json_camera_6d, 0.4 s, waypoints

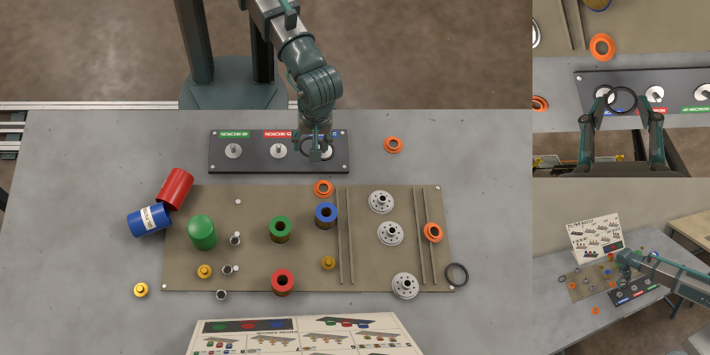R 104 -77 1238, 0 42 91, -100 0 0, 53. Base. Camera 1167, -2 -42 -91
{"arm": {"position": [0.104, -0.077, 1.238], "rotation": [-0.001, 0.905, -0.425, -1.000, 0.000, 0.002], "gripper": 0.053}, "base": [0.000, 0.000, 0.000]}

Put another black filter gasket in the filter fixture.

{"arm": {"position": [0.030, -0.077, 1.275], "rotation": [-0.001, 0.907, -0.422, -1.000, 0.006, 0.015], "gripper": 0.048}, "base": [0.000, 0.000, 0.000]}
